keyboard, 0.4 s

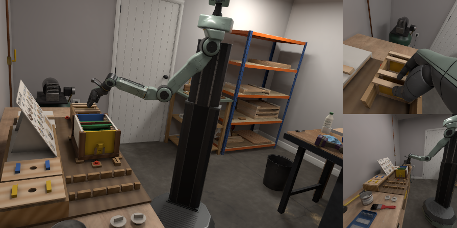R -485 512 1607, -37 91 -19, -40 3 91, 10, tips 19 36 149, 21 77 150, 8 52 90, -13 49 80. Base. Camera 679, 4 29 96, 99 -15 0

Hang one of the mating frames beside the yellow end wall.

> a2 f12 w4 j1
